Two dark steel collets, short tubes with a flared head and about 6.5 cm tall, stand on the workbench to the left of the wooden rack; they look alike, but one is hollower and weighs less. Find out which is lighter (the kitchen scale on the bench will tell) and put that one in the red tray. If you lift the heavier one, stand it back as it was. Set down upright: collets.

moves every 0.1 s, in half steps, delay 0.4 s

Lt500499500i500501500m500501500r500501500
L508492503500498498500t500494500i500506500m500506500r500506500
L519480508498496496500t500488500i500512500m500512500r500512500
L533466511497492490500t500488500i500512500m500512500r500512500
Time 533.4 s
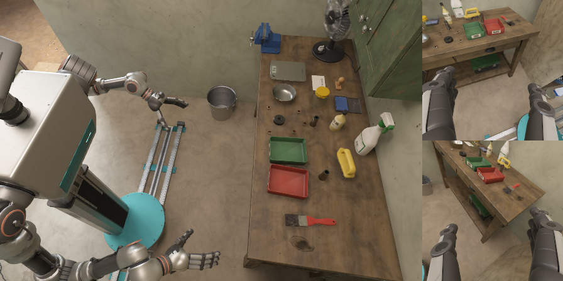C559 R490750290572552546566466433126t500425645i523574647m500574647r477574647e368750262 L455745433574558466453509412126t500576645i523426647m500426647r477426647e331728463

L545452516493488483500t500490500i500510500m500510500r500510500
L551446516492484481500i500504500m500504500r500504500
L551446516494484479500t500502501i500501500m500501500r500501500
L545450514496486482500t500494502i500505501m500505501r500505501
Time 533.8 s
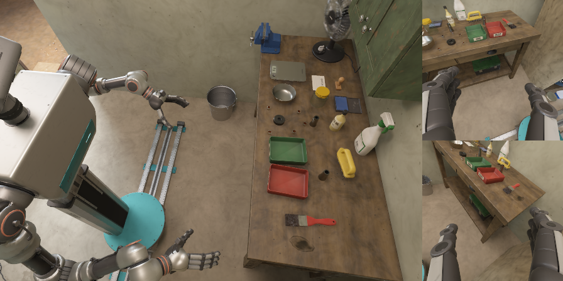C559 R490750290572552546566466433126t500425645i523574647m500574647r477574647e368750262 L458742434576556467455509411115t500568645i523435647m500435647r477435647e333729463

L537460513495490488500t500500499i500501500m500501500r500501500
L523474508t500497499i500499500m500499500r500499500
L508490503500498498500t500493500i500503500m500503500r500503500
Lt500499499i500500499m500500499r500500499
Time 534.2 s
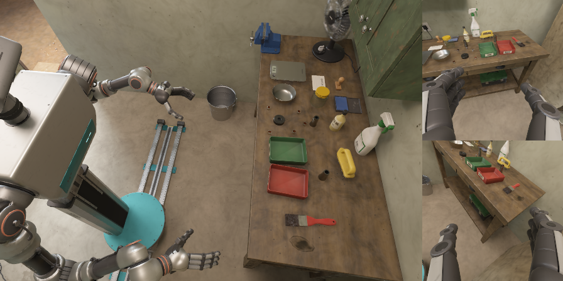C559 R490750290572552546566466433126t500425645i523574647m500574647r477574647e368750262 L469730438586543474466510406104t500563646i523441647m500441647r477441647e341735461

L498500500t500495500i500502500m500502500r500502500
Lt500502499i500498500m500498500r500498500
B500505496
Li500499500m500499500r500499500 B500516487
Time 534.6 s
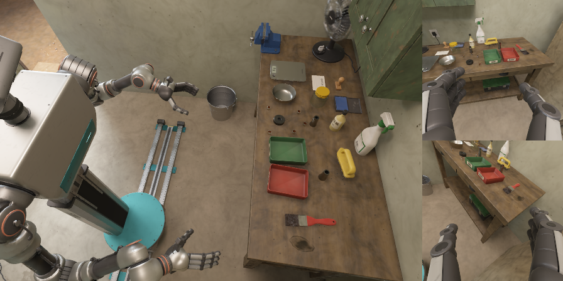C559 R491750290572552546566466433126t500425645i523574647m500574647r477574647e368750262 L473725439589539476470510405097t500558646i523443647m500443647r477443647e347738460

B500531475
L501504510498500500500 B500545464
L503504512t500501500 B498553458
B496555457
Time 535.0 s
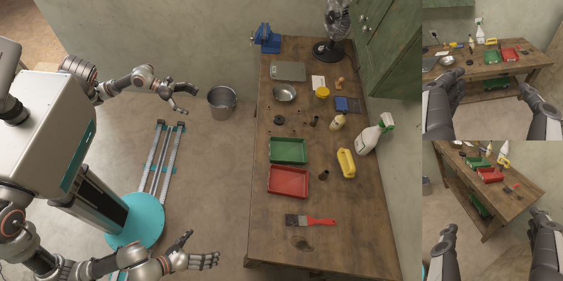C559 R490750289573552545566466433126t500425645i523574647m500574647r477574647e368750262 L474725439589539476469510405098t500558645i523442647m500442647r477442647e347738461

B495551459
B494542465
B495529476
B498514488
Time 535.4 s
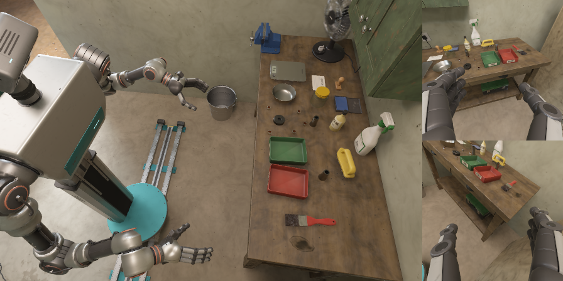C559 R484750296577552537558466426126t500425645i523574647m500574647r477574647e361750279 L486725446586539466459510409099t500559645i523442647m500442647r477442647e360739479

B500503494
B499501490
B499505479
B498510467
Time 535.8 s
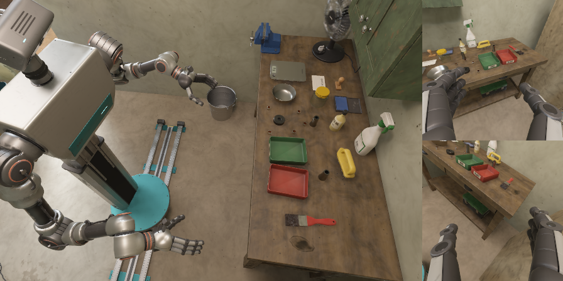C559 R478750302581552529550466421126t500425645i523574647m500574647r477574647e353750299 L493725452582539457451509414100t500560645i523442647m500442647r477442647e374739497

B496513457
B496516449
B495518442
B493519435
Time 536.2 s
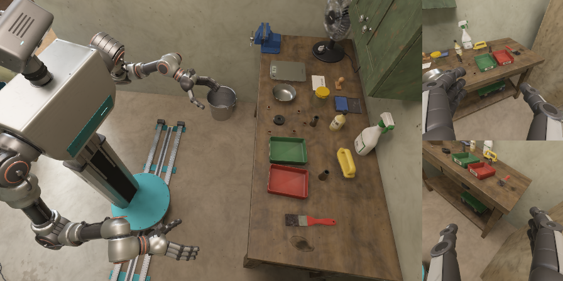C559 R473750296582552525547466418126t500425645i523574647m500574647r477574647e349750301 L496725445580539454447510416100t500560645i523442647m500442647r477442647e378739498

B491520430
B489521426
B488522424
B487522423
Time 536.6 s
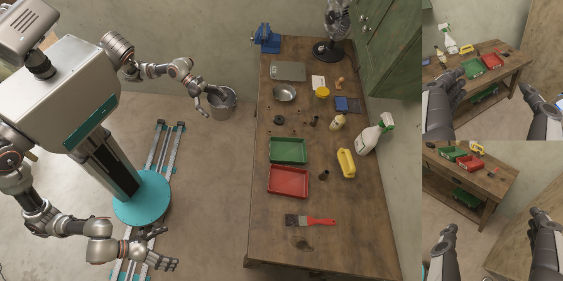C559 R456750287585552511533466412126t500425645i523574647m500574647r477574647e336750311 L503725430571539441433510426100t500560645i523442647m500442647r477442647e394739501

B485520423
B485518425
B485517429
B485514434
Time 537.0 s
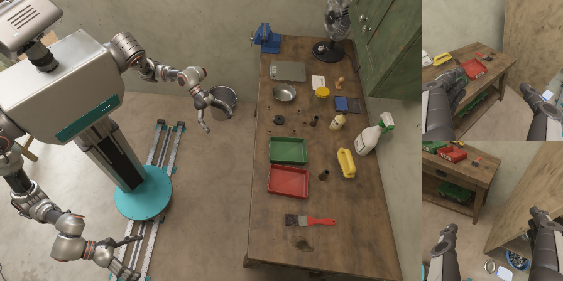C559 R428750279585552491511466407126t500425645i523574647m500574647r477574647e317750329 L506725407556539426418510443100t500560645i523442647m500442647r477442647e417739502

L500500502 B486512439
B487510447
B488508455
B491506464
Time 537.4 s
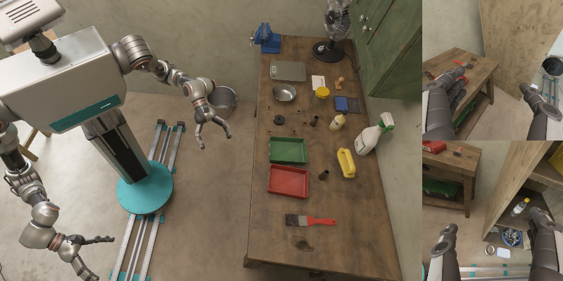C559 R396750278581552472490466407126t500425645i523574647m500574647r477574647e300750353 L502725385537539416407510464100t500560645i523442647m500442647r477442647e437739498

B494504474
B496502485
hold
hold
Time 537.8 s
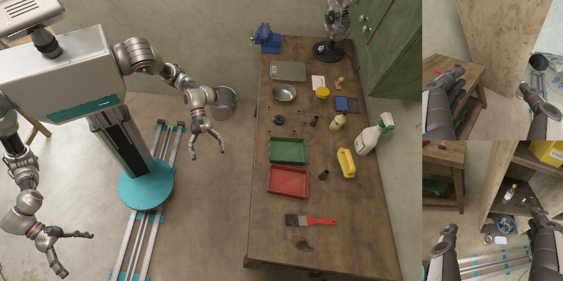C559 R374750282576552460475466409126t500425645i523574647m500574647r477574647e289750372 L495725371524539411403510478100t500560645i523442647m500442647r477442647e449739492

hold
hold
hold
hold
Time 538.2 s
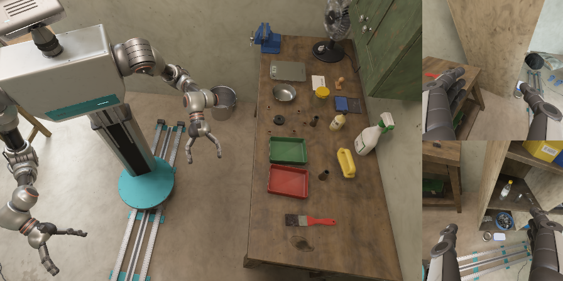C559 R368750283574552457472466410126t500425645i523574647m500574647r477574647e286750379 L493725368520539410402510482100t500560645i523442647m500442647r477442647e452739490

L500498498498500502500
L502492496493498507500e504498500
L505484492489496515500e510496501
L507476487482494521500e512496499
L509468485476492528500e516496499
L511460483471490538500e520494502
